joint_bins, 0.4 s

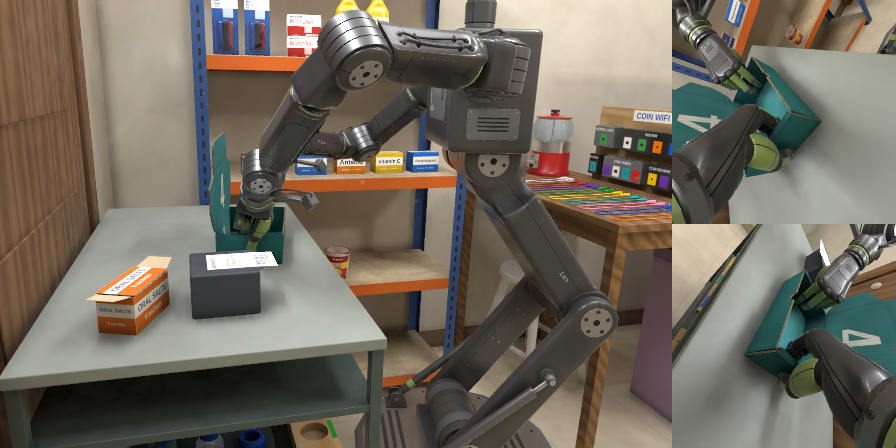R joints 42 30 -54 95 -121 60 132, 502 -64 37, 37 -7 -93, 4 100 -6, 3, tips 14 37 123, 22 55 124, 4 56 124, -10 43 56, -22 42 51. L joints 96 36 -138 90 -20 17 71, 499 142 23, 32 -2 -95, 8 100 1, 3, tips 16 -35 125, 24 -54 124, 5 -52 123, -10 -44 55, -22 -41 51. Torso joints 422. Base. Camera 343 1208 372, -2 -97 -26, -100 2 2

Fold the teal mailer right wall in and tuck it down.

123 130 134 117 153 117 104 0 124 117 136 129 134 131 128 135 132 128 128 128 128 128 128 128 128 128 128 128 128 128 1 128 128 128 128 128 128 128 128 128 128 128 128 128 128 128 128 128 128 128
